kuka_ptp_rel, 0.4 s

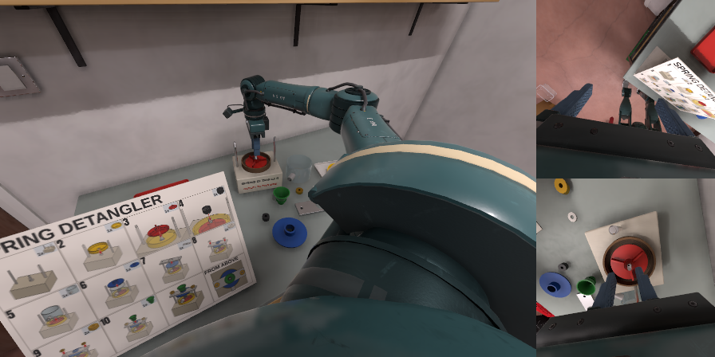R joints 82 64 -84 64 -92 87 -51, 502 -517 148, 0 1 -100, 78 -63 -1, 34. L joints 132 42 -112 89 -60 98 -136, 464 230 389, 0 0 -100, 0 -100 0, 110. Torso joints 454. Base. Head -51 41. Camera 82 -65 550, 47 -58 -66, -78 -63 0

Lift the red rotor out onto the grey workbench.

R: PTP_REL {A1 -0.63, A2 -1.24, A3 0.53, A4 -2.55, A5 -0.14, A6 -0.19, A7 -2.59}
L: PTP_REL {A1 -0.09, A2 -0.03, A3 -0.02, A4 -0.05, A5 -0.04, A6 -0.06, A7 -0.04}
